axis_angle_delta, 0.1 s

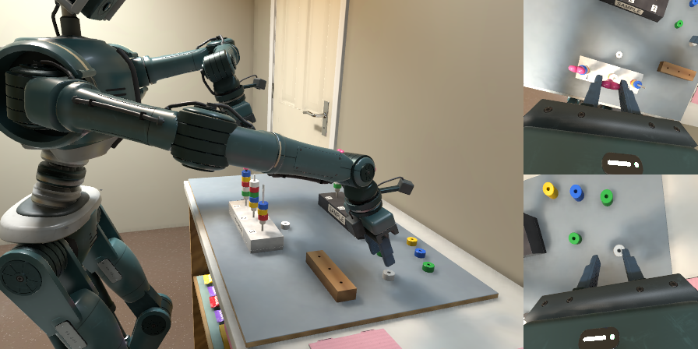R 683 -225 63, 41 9 -91, 22 -97 0, 40. L 420 8 229, 36 11 -93, 27 -96 -1, 30. Base. Camera 367 -906 460, 8 95 -31, 100 -8 2

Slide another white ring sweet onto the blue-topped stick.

right position: 1.3 -1.1 -1.8; rotation: -0.24 -0.97 -0.02 0.3
left position: -0.6 -1.4 -1.6; rotation: -0.13 0.21 -0.97 2.1; gripper: 2.1
base: 0.0 0.0 0.0
